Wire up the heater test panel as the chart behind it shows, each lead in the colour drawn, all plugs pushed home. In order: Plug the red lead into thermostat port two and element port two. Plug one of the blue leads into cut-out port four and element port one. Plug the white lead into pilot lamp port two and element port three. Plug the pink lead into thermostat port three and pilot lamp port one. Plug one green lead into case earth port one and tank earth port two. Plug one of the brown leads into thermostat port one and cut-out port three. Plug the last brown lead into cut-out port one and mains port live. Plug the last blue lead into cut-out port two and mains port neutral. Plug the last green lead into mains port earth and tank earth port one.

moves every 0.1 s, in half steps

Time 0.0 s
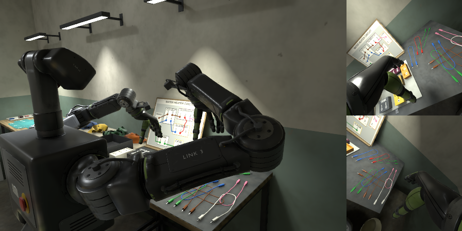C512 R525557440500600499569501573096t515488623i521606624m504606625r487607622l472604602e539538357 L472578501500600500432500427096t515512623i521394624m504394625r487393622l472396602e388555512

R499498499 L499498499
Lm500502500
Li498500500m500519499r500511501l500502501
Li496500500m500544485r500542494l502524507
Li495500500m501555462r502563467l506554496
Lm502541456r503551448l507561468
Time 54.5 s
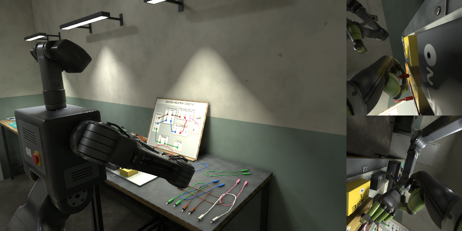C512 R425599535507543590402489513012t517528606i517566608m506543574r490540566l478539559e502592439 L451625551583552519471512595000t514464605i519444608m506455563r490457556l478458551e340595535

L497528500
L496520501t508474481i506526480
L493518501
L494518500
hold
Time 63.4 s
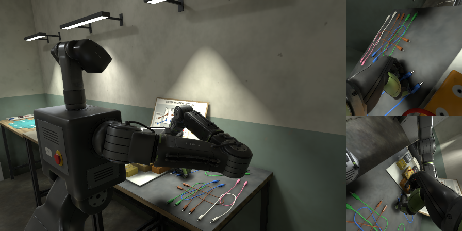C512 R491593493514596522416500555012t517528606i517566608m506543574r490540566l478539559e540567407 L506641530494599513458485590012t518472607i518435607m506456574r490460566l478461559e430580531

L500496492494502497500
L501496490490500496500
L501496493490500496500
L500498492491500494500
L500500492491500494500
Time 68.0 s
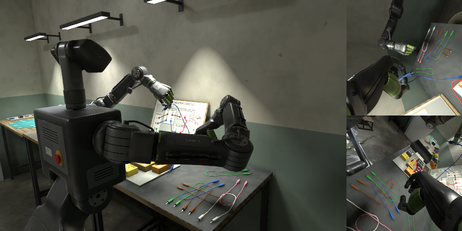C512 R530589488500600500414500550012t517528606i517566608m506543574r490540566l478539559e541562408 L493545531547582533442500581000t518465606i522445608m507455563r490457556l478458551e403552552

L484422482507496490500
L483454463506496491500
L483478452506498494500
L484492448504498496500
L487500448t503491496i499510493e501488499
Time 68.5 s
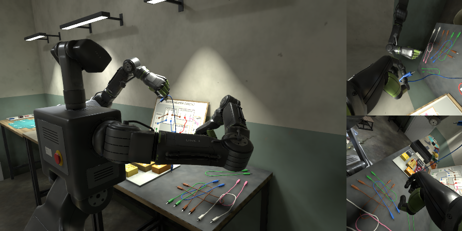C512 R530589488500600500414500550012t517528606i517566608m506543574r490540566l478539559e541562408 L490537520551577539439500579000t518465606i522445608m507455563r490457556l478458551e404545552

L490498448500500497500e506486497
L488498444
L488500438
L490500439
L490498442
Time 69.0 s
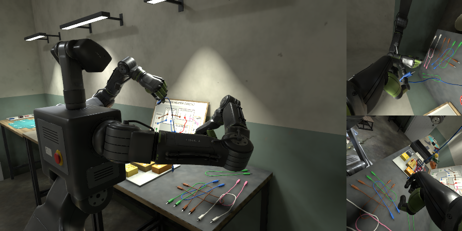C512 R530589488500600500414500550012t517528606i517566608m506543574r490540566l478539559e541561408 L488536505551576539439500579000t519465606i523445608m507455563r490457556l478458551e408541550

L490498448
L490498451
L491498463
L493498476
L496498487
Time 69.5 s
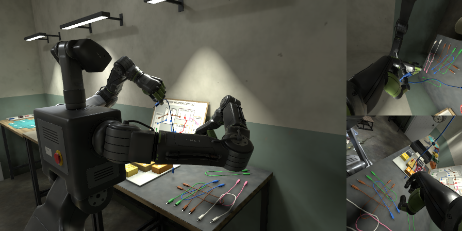C512 R530589488500600500414500550012t517528606i517566608m506543574r490540566l478539559e541561408 L487536494551576539439500579000t519465606i523445608m507455563r490457556l478458551e413537548

hold
hold
hold
hold
B507499500
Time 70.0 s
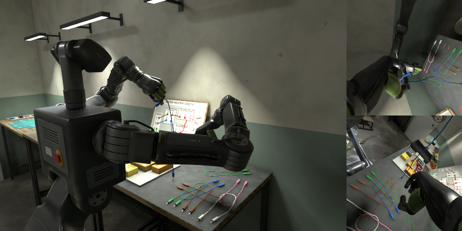C512 R530588488500600500414500550012t517528606i517566608m506543574r490540566l478539559e541561408 L487536494551577539439501580000t519465606i523445608m507455563r490457556l478458551e413537548

B520499500
B532498500
L509504511500500503500 B538497500
B537497500
B528499500
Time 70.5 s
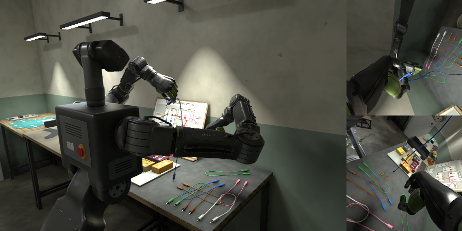C512 R544589501499600499414500550012t517528606i517566608m506543574r490540566l478539559e553562419 L501537508550577539439500580000t519465606i523445608m507455563r490457556l478458551e425537558

B514500500
hold
hold
hold
hold
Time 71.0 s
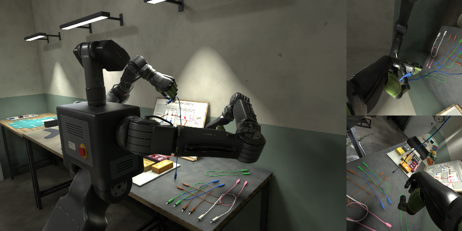C512 R543588500500600500414500550012t517528606i517566608m506543574r490540566l478539559e555561420 L500536506551576539440500580000t519465606i523445608m507455563r490457556l478458551e427536561

hold
hold
R496496499
hold
hold
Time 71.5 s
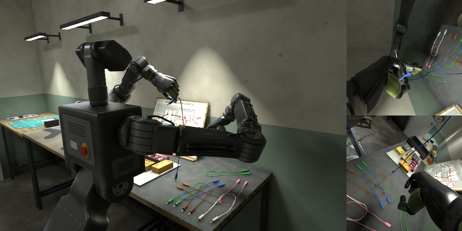C512 R544588501500600500414500550012t517528606i517566608m506543574r490540566l478539559e555561421 L501537508551577539439500580000t519465606i523445608m507455563r490457556l478458551e427537561

hold
hold
R499502501 L500502503
R497514500 L499516504
R499526499 L497534506
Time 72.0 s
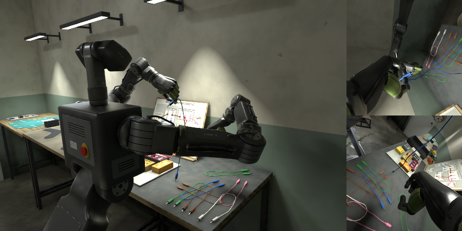C512 R544591501500600500414500550012t517528606i517566608m506543574r490540566l478539559e555562421 L501539508551577539439500579000t519465606i523445608m507455563r490457556l478458551e427538561

R499530499 L500550508
R499526499 L504560513
R497516500 L509562523
L514560534499502499500
L523548551
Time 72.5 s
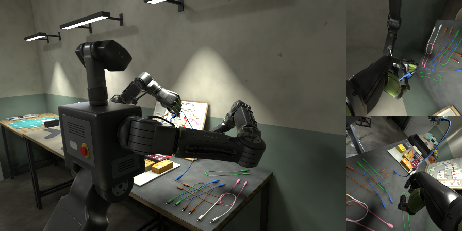C512 R545596501500600500414500550012t517528606i517566608m506543574r490540566l478539559e555565420 L505556515551577538440500580000t519465606i523445608m507455563r490457556l478458551e422551564

L533538566
L539532575
L540532576
L540534576
L539538575500500500500
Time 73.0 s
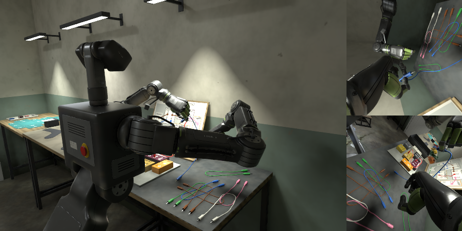C512 R545596501500600500414500550012t517528606i517566608m506543574r490540566l478539559e555565420 L516566536551577538440500580000t519465606i523445608m507455563r490457556l478458551e418560565

L539542572497500503500
L537548570496498504500
L535556568494498509500
L535560565493500510500
L535566562492500511500
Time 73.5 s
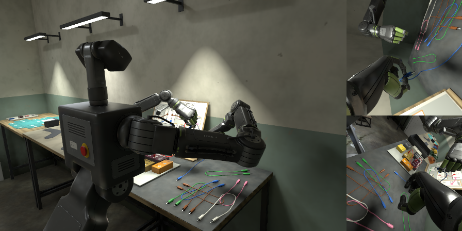C512 R544596501500600500414500550012t517528606i517566608m506543574r490540566l478539559e555565420 L526582555545583533440500580000t519465606i523445608m507455563r490457556l478458551e421566562

L533570561492500514500
L529566556492500514500
L526560551492498511500
L519546541493498510500
L510528527496500507500
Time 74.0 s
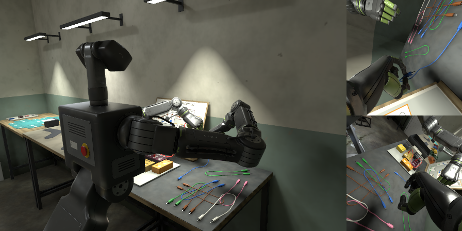C512 R545596501500600500414500550012t517528606i517566608m506543574r490540566l478539559e555565420 L533599569534590526440500580000t519465606i523445608m507455563r490457556l478458551e433568557

L504510513
hold
hold
hold
hold
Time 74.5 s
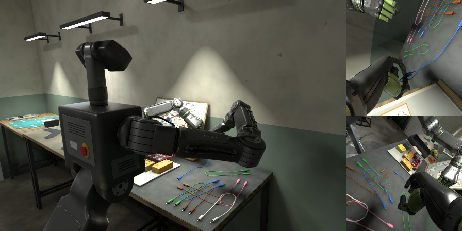C512 R545596501500600500414500551012t517528606i517566608m506543574r490540566l478539559e555565420 L533600570534591526440500580000t519465606i523445608m507455563r490457556l478458551e435567556

hold
R483510506
R468524516
R448540527500502500500 L496498499
R434552536500504500500
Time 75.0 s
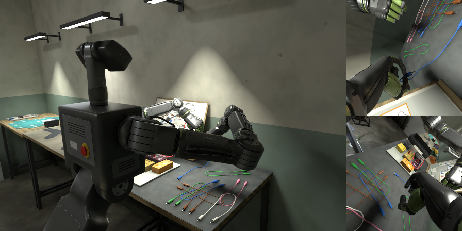C512 R538601505500600500414500551012t517528606i517566608m506543574r490540566l478539559e554568422 L533600569534591526440500580000t519465606i523445608m507455563r490457556l478458551e435567556

R427560540
R425560542501504499500e488528533
R424560540501504499500
R425560539
R430558537500502500500
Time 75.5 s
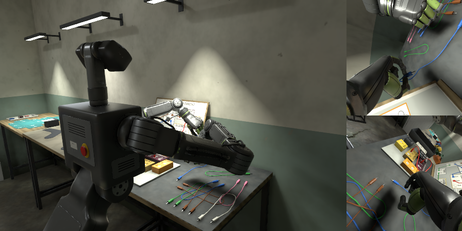C512 R516620517500600500415500553012t517528606i517566608m506543574r490540566l478539559e550577431 L533600570534591526440500580000t519465606i523445608m507455563r490457556l478458551e435568556

R435554535500504500500
R451540525
R468524516
R485510507
R494502500
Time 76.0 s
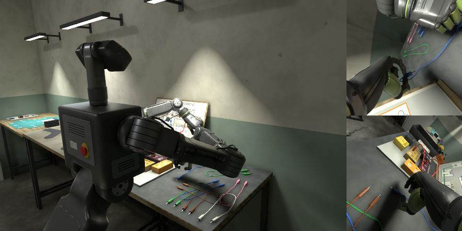C512 R506628522500600500416500555012t517528606i517566608m506543574r490540566l478539559e545583437 L533600570534591526440500580000t519465606i523445608m507455563r490457556l478458551e435568556

hold
hold
hold
R492518503
R486538506
R484546504 L499498499
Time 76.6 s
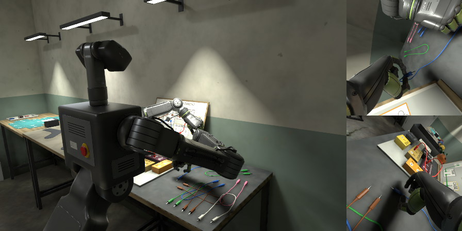C512 R505633522500600500416500555012t517528606i517566608m506543574r490540566l478539559e544585438 L533600570534591526440500580000t519465606i523445608m507455563r490457556l478458551e435568556

R489544503
R493536501501500501500
R497526500
R499514499
hold
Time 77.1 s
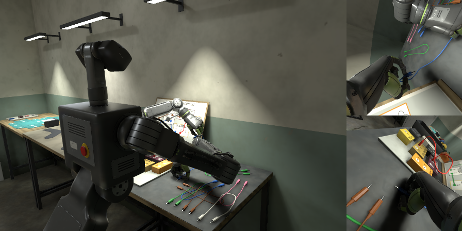C512 R503641523499600500416499555012t517528606i517566607m506543574r490540566l478539559e542589438 L533600570534591526440500580000t519465606i523445608m507455563r490457556l478458551e435568556

Ri500500501
Rt501500500
hold
R500504497
R500508497
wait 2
Rt500500501i499501502
hold
R500506497
R500502497
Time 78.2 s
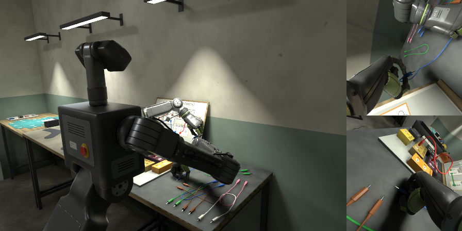C512 R503641523499600501416499555012t518528606i518565607m506543574r490540566l478539559e541589438 L533600570534591526440500580000t519465606i523445608m507455563r490457556l478458551e436568556

R500496497t500505500i500496501
Re504492501
Ri501495500
Rt500502500i501495500
Ri501495500
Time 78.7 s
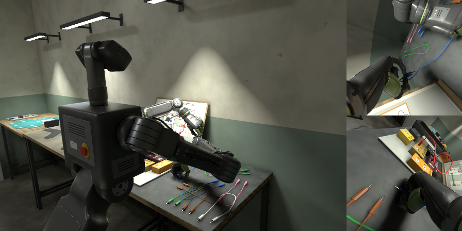C512 R503641523499600500416499555004t518533606i518560608m506543574r490540566l478539559e542588438 L533600570534591526440500580000t519465606i523445608m507455563r490457556l478458551e435568556

Rt500502500i500495500
Rt500503500i500495500
Rt500500499i500499499
Rt501502498i501497498m500500498r500500498l501500499
Rt501505496i501495496m500500497r500500497l501500497
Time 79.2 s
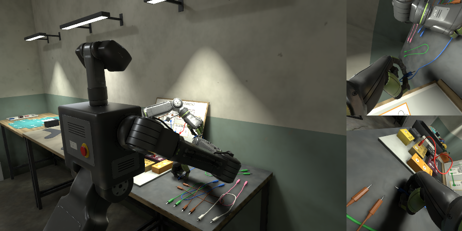C512 R503641523499600500416499555002t517533607i518557608m506543574r490540566l478540559e542588438 L533600570534591526440500580000t519465606i523445608m507455563r490457556l478458551e435568556

Rm500500497
R499500499t500506498i501494498m500500497r500500497
R499502499i501494498m500500497r500500497l500500498
R499502499m500500497l500500498
Rm500500497r500500497l500501498
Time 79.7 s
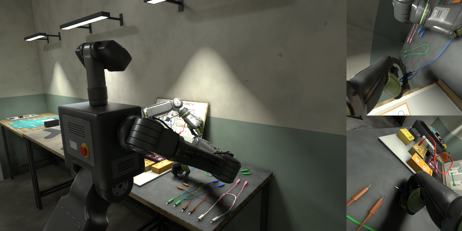C512 R503641523499600500416499555000t518534606i519556607m507544568r490540561l479540555e542588438 L533600570534591526440500580000t519465606i523445608m507455563r490457556l478458551e435568556

hold
Rm500500497r500501497l500501498
R499500499t500507497i501494497m500500497l500501498 L497494500
R499482499t501508496i502492496r500501498l500501498 L492478500501504496500
R500460500503502497500t501509496m500501498r500501498 L483456503504508490500e478488514
R500432503510506493500i501491496 L473428504505512483500e465484522
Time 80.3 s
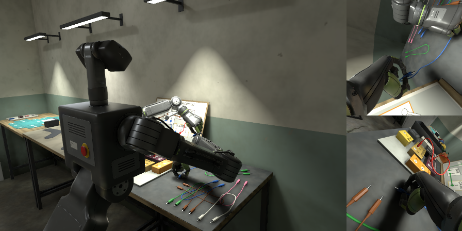C512 R504638523500600501417500555000t517535606i520556608m507544564r490541557l478542552e543587438 L532596570538589526442501582000t519465606i523445608m507455563r490457556l478458551e433566557

R497414506515510490500t501509496r499501499l500500499 L462408507507514479500e458480526
R500406508522516486500 L446406512507518476500
R502406510525518483500 L435416518507520473500
R502406510527518481500 L418438523505520472500
R502406510527518481500 L406460528503518472500
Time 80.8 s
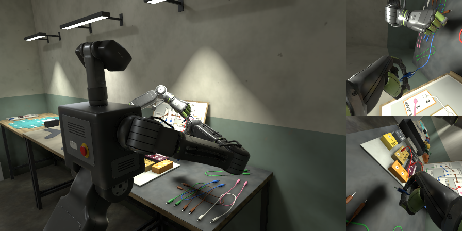C512 R505613527515597521425497566000t517535606i519556608m507545563r490542556l478542551e549578434 L517573574562575524457507590000t519465606i523445608m507455563r490457556l478458551e415565564

R502406510525518480500 L403480531503516475500
R503406511524518479500 L408494528503514477500
R503404511522518477500 L429500520500512483500
R502406510522520477500 L453500513498508490500
R504408510524520476500 L479500504
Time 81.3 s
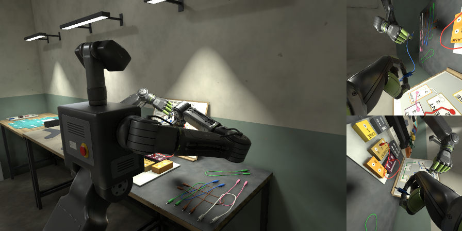C512 R506589530536586536436495576000t517535606i519556608m507545563r490542556l478542551e550568438 L497570580577562517470511595000t519465606i523445608m507455563r490457556l478458551e396572565

R506410511522520474500 L494500497501500499500
R506420520520520474500
R509432531520520474500
R515448545518520473500
R519464555518520473500i502491495r500501500
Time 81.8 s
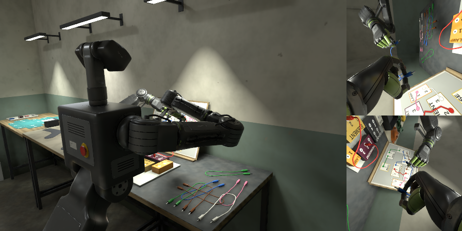C512 R510566539564564542451492587000t517535606i519556608m507545563r490542556l478542551e547558451 L495570581578561517470511595000t519465606i523445608m507455563r490457556l478458551e395573564

R522478563517518474500
R523488565515516476500e472488546
R519496552511514480500 L500496497e500492503
R513498535508510486500
R506500517504504493500
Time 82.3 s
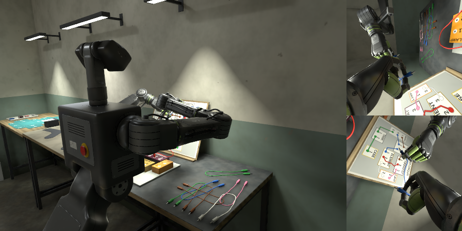C512 R515562555581544538463489592000t517535606i519556608m507545563r490543556l478542551e540556462 L495570581578561517470511595000t519465606i523445608m507455563r490457556l478458551e395572565

R501500501
hold
hold
hold
hold
R501498496 L501498496
